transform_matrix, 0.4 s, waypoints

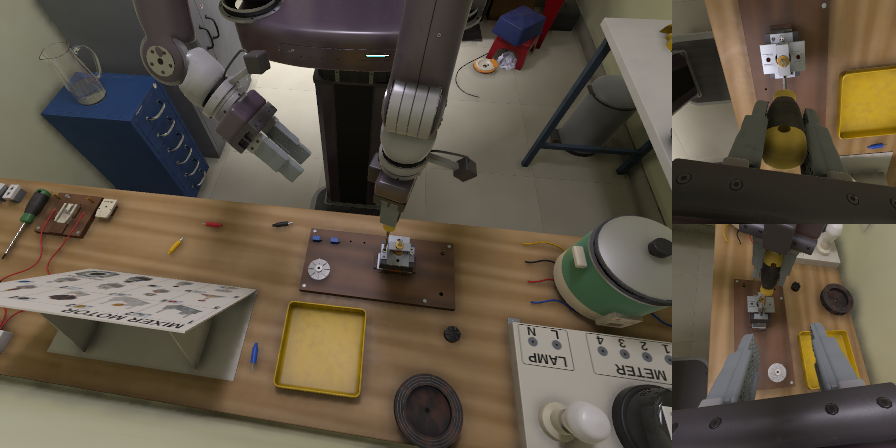R 398 -39 324, 25 75 -62, 92 1 38, 50. L 416 125 238, 2 0 -100, 96 -28 2, 33. Base. Camera 739 89 738, -49 -10 -87, -14 99 -4
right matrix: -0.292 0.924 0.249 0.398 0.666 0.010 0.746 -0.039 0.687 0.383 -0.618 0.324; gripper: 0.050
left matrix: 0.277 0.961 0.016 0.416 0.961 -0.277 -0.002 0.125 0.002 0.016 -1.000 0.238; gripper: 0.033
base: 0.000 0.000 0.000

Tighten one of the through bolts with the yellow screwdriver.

right matrix: -0.292 0.924 0.249 0.398 0.666 0.010 0.746 -0.039 0.686 0.383 -0.618 0.324
left matrix: 0.234 0.972 0.007 0.416 0.972 -0.234 0.003 0.125 0.005 0.006 -1.000 0.245; gripper: 0.000
